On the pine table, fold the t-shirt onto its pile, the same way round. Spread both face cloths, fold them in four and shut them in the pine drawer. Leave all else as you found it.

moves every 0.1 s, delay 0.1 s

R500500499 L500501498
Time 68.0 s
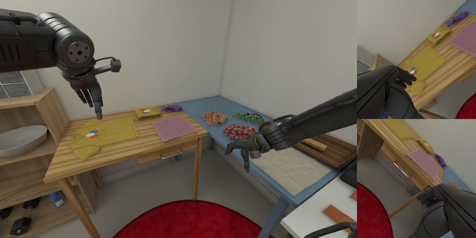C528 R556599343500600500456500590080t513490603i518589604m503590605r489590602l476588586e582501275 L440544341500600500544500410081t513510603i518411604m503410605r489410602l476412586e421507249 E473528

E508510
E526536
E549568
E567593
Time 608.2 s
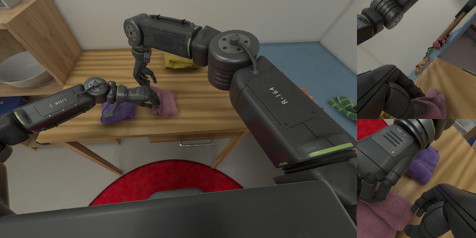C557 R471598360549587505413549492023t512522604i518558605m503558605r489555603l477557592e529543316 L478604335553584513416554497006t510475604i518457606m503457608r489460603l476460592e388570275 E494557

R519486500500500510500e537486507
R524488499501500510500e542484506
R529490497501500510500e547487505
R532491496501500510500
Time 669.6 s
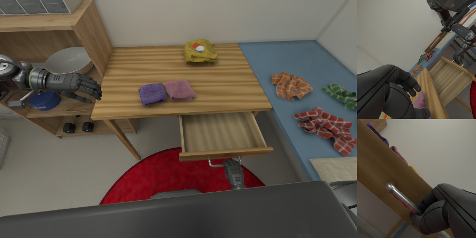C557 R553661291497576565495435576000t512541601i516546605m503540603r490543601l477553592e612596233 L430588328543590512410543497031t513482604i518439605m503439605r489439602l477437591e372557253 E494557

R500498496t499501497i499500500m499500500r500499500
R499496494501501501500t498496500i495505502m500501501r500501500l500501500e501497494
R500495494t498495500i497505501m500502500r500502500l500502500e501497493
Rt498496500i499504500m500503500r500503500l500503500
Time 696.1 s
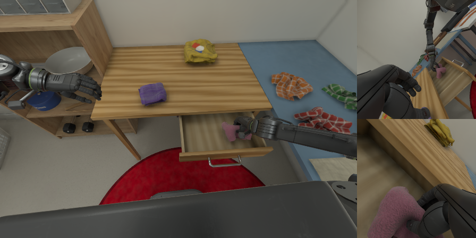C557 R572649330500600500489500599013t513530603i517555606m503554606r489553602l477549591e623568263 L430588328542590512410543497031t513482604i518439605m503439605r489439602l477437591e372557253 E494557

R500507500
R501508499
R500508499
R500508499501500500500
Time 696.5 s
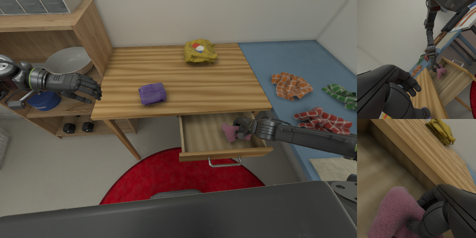C557 R572652330500600500489500599013t513530603i517555606m503554606r489553602l477549591e623569264 L430588328542590512410543497031t513482604i518439605m503439605r489439602l477437591e372557253 E494557

R500508499e499499504
R500508499e499499504
R500508500i500482493e499501503
R500508499
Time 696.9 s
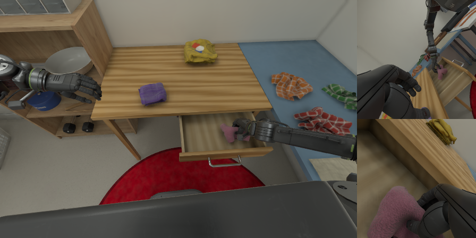C557 R572654330500600500489500599013t513530603i517556606m503554606r489553602l477549591e622570265 L430588328542590512410543497031t513482604i518439605m503439605r489439602l477437591e372557253 E494557

R500508499
R500508499
R500509500
R501509500
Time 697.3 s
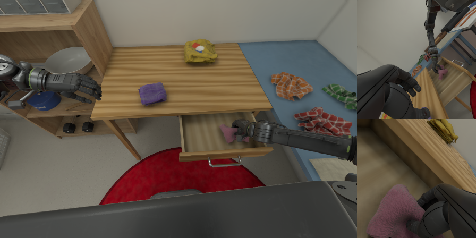C557 R572656330500600500489500599012t514530603i517555606m503554606r489553602l477549591e622571265 L430588328542590512410543497031t513482604i518439605m503439605r489439602l477437591e372557253 E494557

R501508500
R501508499
R500509499
R500500499
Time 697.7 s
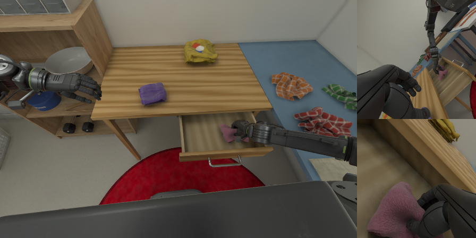C557 R572658330500600500489500599012t514530603i517555606m503554606r489552602l477549591e621572266 L430588328543590512410543497031t513482604i518439605m503439605r489439602l477437591e372557253 E494557

hold
hold
hold
R501501499
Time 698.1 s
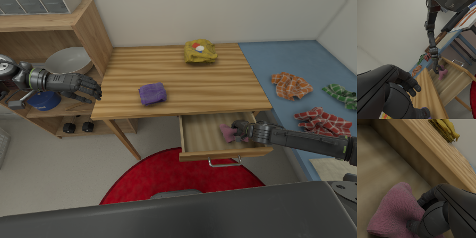C557 R572658330500600500489500599012t514530603i517555606m503554606r489552602l477549591e621572265 L430588328543590512410543497031t513482604i518439605m503439605r489439602l477437591e372557253 E494557

hold
hold
hold
R500503499
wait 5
Rt502523490i500485495m500491496r500499500l499501501
Rt500505498i500498499m500503499r500509501l498510502
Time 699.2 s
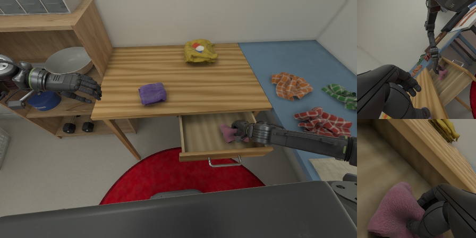C557 R572658330500600500489500599012t514530603i517555606m503554606r489552602l477549591e621572265 L430588328543590512410543497031t513482604i518439605m503439605r489439602l477437591e372557253 E494557

Rt499481502i500516501m500514500r500521501l498524501
Rt499471501i500522499m500518499r500524500l500524499
Rt499468500i500522499m501519499r500519499l501517498
Rt499474498i500517498m501519498r500509499l502510497
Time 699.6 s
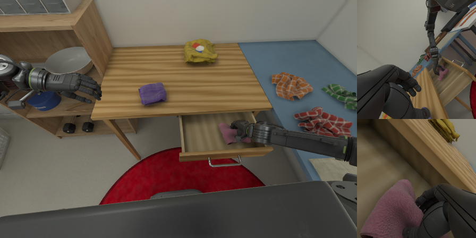C557 R572658330500600500489500599045t513512605i518572606m503569606r489574603l475572593e621572266 L430588328543590512410543497031t513482604i518439605m503439605r489439602l477437591e372557253 E494557

Rt500482497i500507499m501515498
Rt500489497i500499500m500509498l500505498
Rt500498499i500498500m499500500r500499500l500502499
R501502499t500517503i500493501m499493501r500497500l500498501
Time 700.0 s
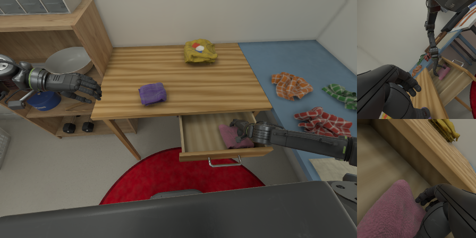C557 R572658330500600500489500599080t512490602i518581605m504585604r489579602l477578590e621572265 L430588328543590512410543497031t513482604i518439605m503439605r489439602l477437591e372557253 E494557

Rt501531502i500488501m500489501
Rt502536500i500485501m500489501r500497500
R500503500t501524498i500490500r500497500l500498500
Rt501511498i500492499m500492500r500492500l500494500
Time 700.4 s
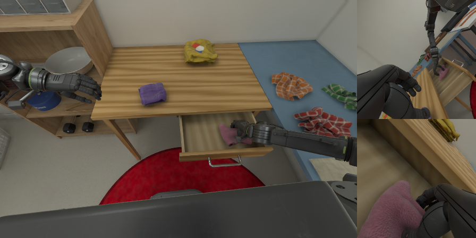C557 R572658330500600500489500599040t513519605i518568606m503574605r489576602l477576591e621572266 L430588328543590512410543497031t513482604i518439605m503439605r489439602l477437591e372557253 E494557

R500502500t500505498i500492498m500489499r500487500l500489500
Rt500501499i500494499r500486500l500488500
R500502499t500499500m500494500r500490500l500491500
Rm500497500r500493500l500494500
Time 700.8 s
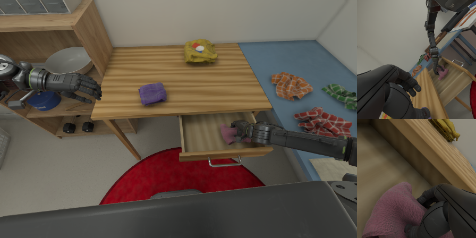C557 R572659330500600500489500599028t513522603i518562605m503564605r489563602l477564592e621572266 L430588328543590512410543497031t513482604i518439605m503439605r489439602l477437591e372557253 E494557

R500503499t500498500i500499500
Rt500498501l500498500
hold
Rt499498501
Rr500498499l500499500
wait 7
Rt499496501i500501501m500501501r500500501l499501500
Rt499489501i500509501m500508501r500510502l499507501
Rt499479501i500517501m500517501r501516502l499521498
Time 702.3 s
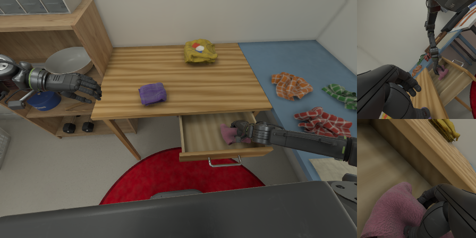C557 R572659330500600500489500599029t513520604i518562605m503562605r489558602l477559592e621573266 L430588328543590512410543497031t513482604i518439605m503439605r489439602l477437591e372557253 E494557

Rt500477500i500519500m500519500r501520500l498522497
Rt500478499i500514499m500514499l500516496
Rt501483497r500511498
Rt501488497l501502499
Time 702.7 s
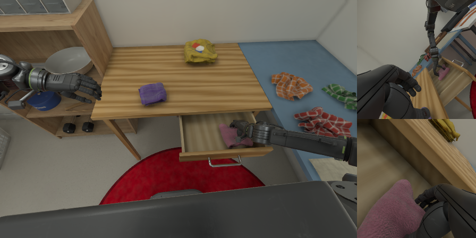C557 R572659330500600500489500599069t512499605i518581606m503581606r490578604l475582589e621573266 L430588328543590512410543497031t513482604i518439605m503439605r489439602l477437591e372557253 E494557

hold
Rt501497499l500502499
Rt501500500
Rt500502501
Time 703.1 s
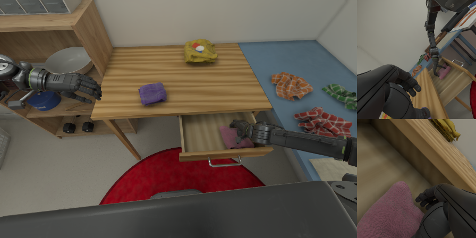C557 R572659330500600500489500599080t513489603i518584605m503584605r490584602l477583588e621573266 L430588328543590512410543497031t513482604i518439605m503439605r489439602l477437591e372557253 E494557

Rt500503501
Rt500504501
Rt501505501
R500502500t501505501
Rt501506501
Rt501506501
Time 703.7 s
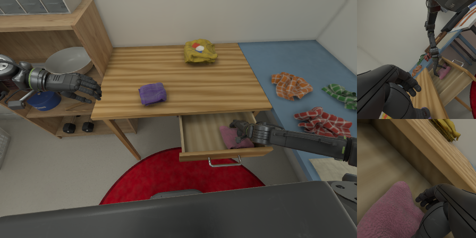C557 R572659330500600500489500599080t513491603i518584605m503584605r490584602l477583588e621573266 L430588328543590512410543497031t513482604i518439605m503439605r489439602l477437591e372557253 E494557

R500501500t500507502
hold
Rt500506502
hold
Rt500506501
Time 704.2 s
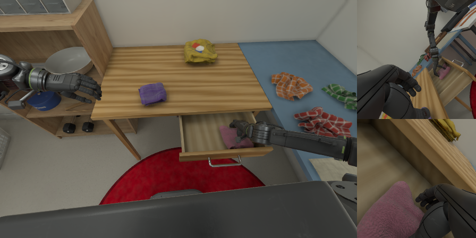C557 R572659330500600500489500599077t513494604i518584605m503584605r490584602l477583588e621573266 L430588328543590512410543497031t513482604i518439605m503439605r489439602l477437591e372557253 E494557

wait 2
Rt501505501
hold
R501500500
R501497500
R501494500
R500491501
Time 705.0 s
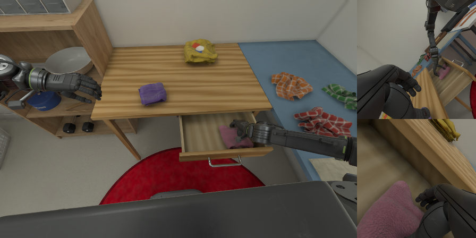C557 R572659330500600500489500599075t513496605i518584605m503584605r490584602l477583588e621572266 L430588328543590512410543497031t513482604i518439605m503439605r489439602l477437591e372557253 E494557

R500488501t500502500
R500486501
R500485501t500498499
R500484501t499496499
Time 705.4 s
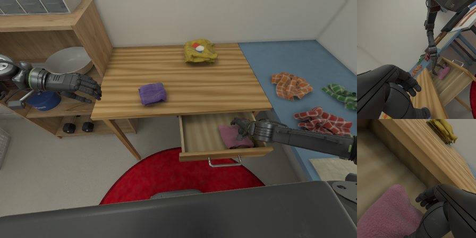C557 R572655331500600500489500599071t513499605i518584605m503584605r490584602l477583588e622570265 L430588328543590512410543497031t513482604i518439605m503439605r489439602l477437591e372557253 E494557

R500484501
R500484502
R500485503
R500486503t500499500
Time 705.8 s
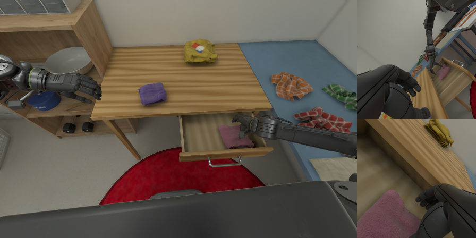C557 R572649331500600500489500599075t512496604i518584605m503584605r490584602l477583588e623568264 L430588328542590512410543497031t513482604i518439605m503439605r489439602l477437591e372557253 E494557

R500487503
R499489502
R499492502
R500495501
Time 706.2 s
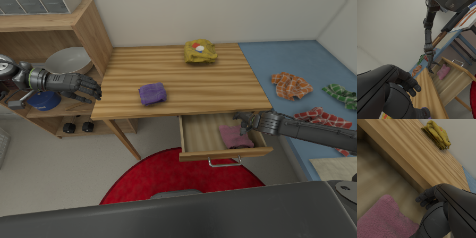C557 R572644333500600500489500599076t512495604i518584605m503584605r490584602l477583588e624566263 L430588328543590512410543497031t513482604i518439605m503439605r489439602l477437591e372557253 E494557

hold
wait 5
R499501499
hold
hold
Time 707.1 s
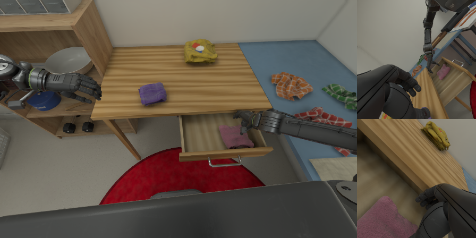C557 R572643333500600500489500599076t512495604i518584605m503584605r490584602l477583588e624565263 L430588328542590512410543497031t513482604i518439605m503439605r489439602l477437591e372557253 E494557

hold
R500500498500498500500t500503500i500498500m500497500r500498500l500498501
R499500497500496500500t500509500i500492500m500492500r500493500l500493503
R499499496499493500500t500513500i500488500m500487500r500488500l500490503
R498499495499490499500t500512500i500489500m500488500r500488500l500489502
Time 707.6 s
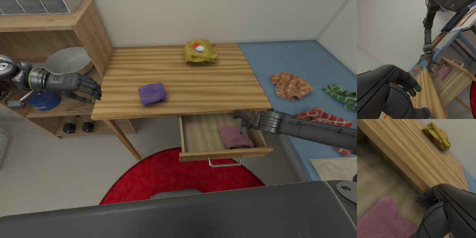C557 R572643333500600500488500599070t513498604i518581605m503581605r490581602l477581589e624565263 L430588328542590512410543497031t513482604i518439605m503439605r489439602l477437591e372557253 E494557

R497498493498487499500t500511500i500489500m500489500r500488500
R496498492498484499500t500508500i500496500m500498500r500494500l500495500
R496498491497483499500t500501500m500499500r500499500
R496498492497482499500t500501500i500499500m500499500r500498500l500497500
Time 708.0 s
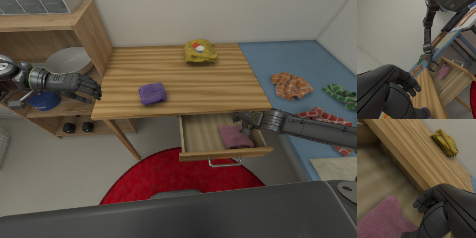C557 R571642331501600498475502597043t513512604i518568605m503567605r490567602l477570591e624563262 L430588328543590512410543497031t513482604i518439605m503439605r489439602l477437591e372557253 E494557

R496499493497482499500t501511498i500492499m500495499
R496500494497482499500t500501500i500498500m500498500r500498500
R495500495498483499500t500507499i500496500m500498500
R495500495498483499500t500495501i500502501m500500501
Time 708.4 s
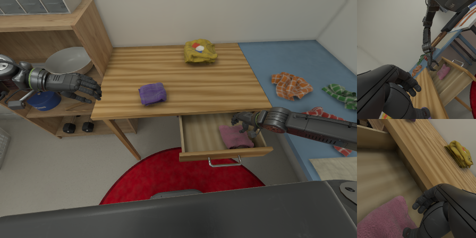C557 R570642329503600496458505591035t513517604i518564605m503566605r490566602l477567591e625562262 L430588328542590512410543497031t513482604i518439605m503439605r489439602l477437591e372557253 E494557

R495501495498482499500i500501500
R495501496498482499500
R496501496498482498500t500498500
R495501496498482498500
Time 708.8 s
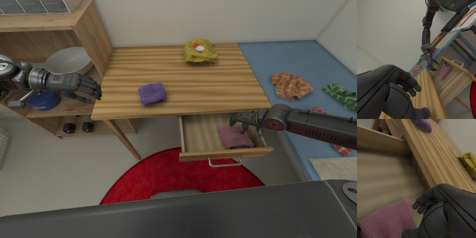C557 R568642327505600494439508579038t513514605i518565605m503565606r490566602l477567591e624562263 L430588328542590512410543497031t513482604i518439605m503439605r489439602l477437591e372557253 E494557

R495501496498482498500
R495501497498482498500
R495502497498482498500
R495502497499482498500
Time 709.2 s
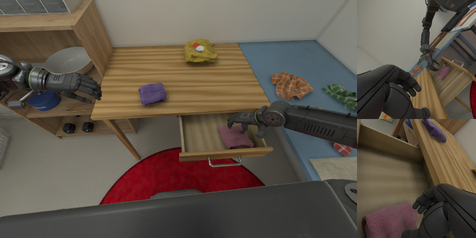C557 R567642326509599493424512564039t513513604i518565605m503565606r490566602l477567591e624563265 L430588328542590512410543497031t513482604i518439605m503439605r489439602l477437591e372557253 E494557

R495502497499482498500
R495502497499482497500
R495502497499482497500
R495503497499483497500
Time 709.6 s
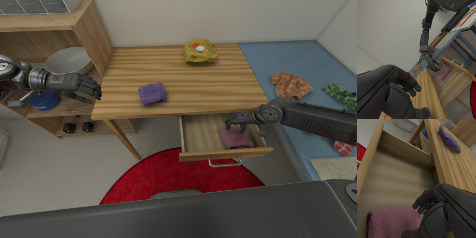C557 R565642326513599493413515547039t513513604i518565605m503565606r490566602l477567591e623564267 L430588328542590512410543497031t513482604i518439605m503439605r489439602l477437591e372557253 E494557

R495505498499483497500e495502512
R495506498499483497500
R495507498499482497500
R495507497499482497500
